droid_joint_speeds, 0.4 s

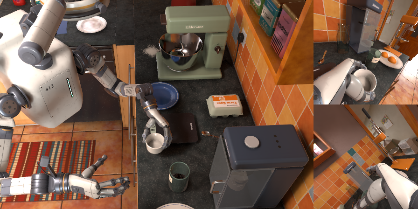R joints 29 43 -14 110 -96 36 -124, 512 -94 279, 15 98 -11, 98 -13 12, 96, tips 15 -12 123, 21 106 124, 4 106 125, -13 107 122, -28 104 102. L joints 0 22 9 127 43 -69 49, 452 159 91, 28 -72 -64, -93 -36 0, 68, tips 15 -7 124, 21 -89 125, 4 -90 125, -13 -90 121, -28 -85 109. Torso joints 622. Camera 921 -368 1112, -44 50 -75, 75 66 1

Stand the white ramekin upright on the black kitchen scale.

[0.00, 0.00, 0.00, 0.00, 0.00, 0.00, 0.00, 0.00, 0.000, 0.000, 0.000, 0.000, 0.000, 0.000, 0.000, 0.000, 0.000, 0.000, 0.000, 0.000, 0.000, 0.000, 0.000, -0.27, 0.07, 0.53, 0.03, 0.04, 0.05, 0.08, 0.45, 0.000, 0.000, 0.000, 0.000, 0.000, 0.000, 0.000, 0.000, 0.000, 0.000, 0.000, 0.000, 0.000, 0.000, 0.000, 0.000]
